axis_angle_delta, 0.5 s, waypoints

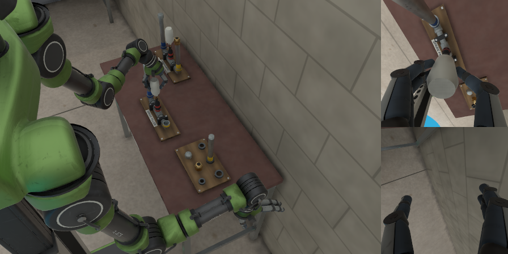R 581 -236 1008, 55 -11 -83, 82 -13 56, 126, tips 0 -75 146, 12 74 147, -12 74 147. L 497 577 971, -4 4 -100, 88 -48 -6, 37, tips 0 28 145, 12 -26 146, -12 -26 147. Base. Camera 154 -593 2129, 26 58 -78, 90 -43 -1

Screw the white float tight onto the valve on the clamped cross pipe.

right position: 0.0 0.1 0.0; rotation: -0.88 0.47 -0.03 0.1; index: 0.0 0.0 0.0; middle: 0.0 0.0 0.0
left position: 0.0 0.1 -0.2; rotation: -0.02 0.00 -1.00 74.8; gripper: 2.3; thumb: 0.0 -1.1 -0.2; index: 0.0 0.8 -0.1; middle: 0.0 0.8 -0.1
base: 0.0 0.0 0.0
